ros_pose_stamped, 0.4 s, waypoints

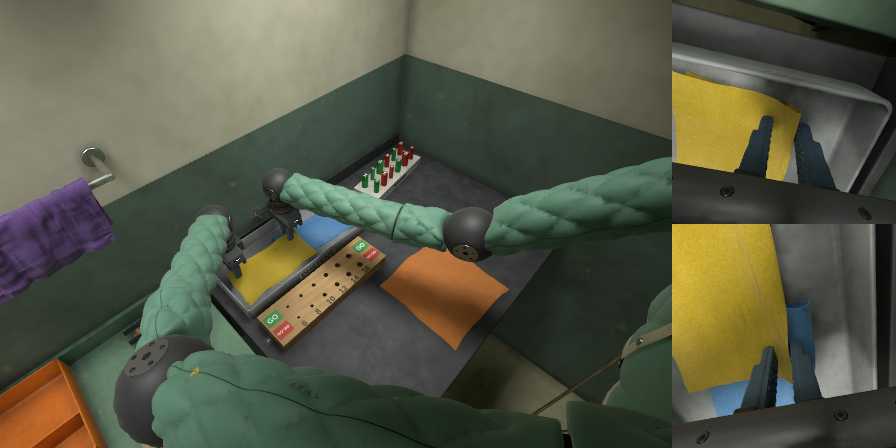R 941 32 29, 4 0 -100, 100 -1 4, 15. L 942 228 31, 3 -1 -100, 100 0 3, 23. Base. Camera 291 411 854, 51 -45 -73, -70 -71 -4
right_pose: {position: {x: 0.9414, y: 0.0323, z: 0.0287}, orientation: {x: 0.709, y: 0.705, z: 0.012, w: 0.013}}
right_gripper: {position: 0.0145}
left_pose: {position: {x: 0.9418, y: 0.2277, z: 0.0310}, orientation: {x: 0.708, y: 0.706, z: 0.008, w: 0.012}}
left_gripper: {position: 0.0230}
base: {forward: 0.0000, left: 0.0000, turn_left: 0.000}

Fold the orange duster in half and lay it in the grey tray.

right_pose: {position: {x: 0.9534, y: 0.0316, z: 0.0290}, orientation: {x: 0.709, y: 0.705, z: 0.013, w: 0.013}}
right_gripper: {position: 0.0396}
left_pose: {position: {x: 0.9540, y: 0.2278, z: 0.0312}, orientation: {x: 0.708, y: 0.706, z: 0.009, w: 0.011}}
left_gripper: {position: 0.0404}
base: {forward: 0.0001, left: 0.0000, turn_left: 0.000}
